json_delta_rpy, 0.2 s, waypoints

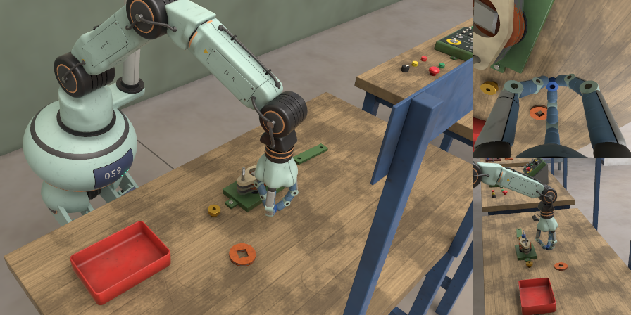R 575 32 47, 0 1 -100, 99 -13 0, 15, tips 0 -15 146, 14 7 147, -13 8 146. Base. Camera 971 -649 791, -47 63 -61, 78 62 5

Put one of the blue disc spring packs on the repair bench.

{"arm": {"position": {"x": 0.0, "y": 0.0, "z": -23.0}, "rotation": {"roll": 0.0, "pitch": -0.2, "yaw": 0.0}, "grip": 0.00, "thumb": {"thumb_x": 0.0, "thumb_y": 8.1, "thumb_z": -3.1}, "index": {"index_x": -10.6, "index_y": -6.5, "index_z": -6.0}, "middle": {"middle_x": 11.4, "middle_y": -4.8, "middle_z": -5.9}}, "base": {"forward": -0.1, "left": 0.0, "turn_left": 0.0}}
